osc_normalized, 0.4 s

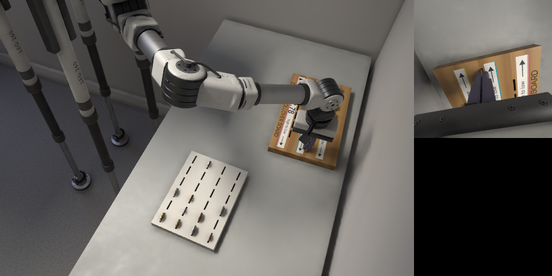R 820 32 39, 0 1 -100, -98 -18 0, 1. Base. Camera 897 -682 978, -30 51 -81, 86 51 0

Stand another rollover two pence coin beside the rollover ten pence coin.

[0.000, 0.001, -0.002, 0.000, 0.000, 0.000, 0.71, 0.000, 0.000, 0.000]
